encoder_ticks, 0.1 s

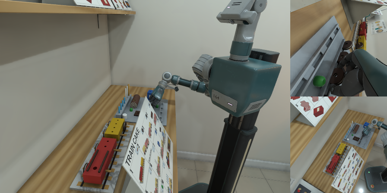R joints -49 18 66 117 93 -78 -107, 184 -468 36, 41 -27 -87, 56 83 0, 25, tips 15 18 124, 15 73 125, 7 44 67, -10 40 60, -21 40 54. Torso joints 703. Base. Camera 707 475 615, -40 -81 -43, -90 43 3
1488,2254,2803,3378,3104,1156,833,25,15,18,124,15,73,125,7,44,67,-10,40,60,-21,40,54,703,0,0,2048

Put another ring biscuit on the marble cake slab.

1488,2254,2803,3378,3104,1156,832,10,16,31,122,17,62,123,7,44,64,-10,41,57,-21,40,52,703,0,0,2048
